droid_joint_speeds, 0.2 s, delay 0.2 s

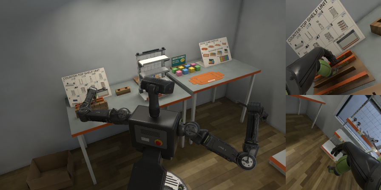R joints 143 113 -97 114 68 -99 21, 289 -580 938, 7 -5 -100, 86 -50 8, 42, tips 15 18 124, 24 75 125, 6 75 125, -10 40 66, -21 39 59. L joints 124 101 -118 81 57 -52 37, 393 736 821, 15 14 -98, -67 -71 -21, 17, tips 15 -31 125, 24 -62 125, 7 -63 126, -10 -40 66, -22 -39 59. Torso joints 240. Base. Camera -837 -321 1798, 77 35 -53, 37 -93 -7

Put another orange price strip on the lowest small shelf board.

[0.00, 0.00, 0.00, 0.00, 0.00, 0.00, 0.00, 0.56, 0.000, 0.000, 0.000, 0.000, 0.000, 0.000, 0.000, 0.000, 0.000, 0.000, 0.000, 0.000, 0.000, 0.000, 0.000, -0.04, 0.00, -0.02, -0.31, 0.29, 0.17, -0.37, 0.83, 0.000, 0.000, 0.000, 0.000, 0.000, 0.000, 0.000, 0.000, 0.000, 0.000, 0.000, 0.000, 0.000, 0.000, 0.000, 0.000, 0.000, 0.000, 0.00]
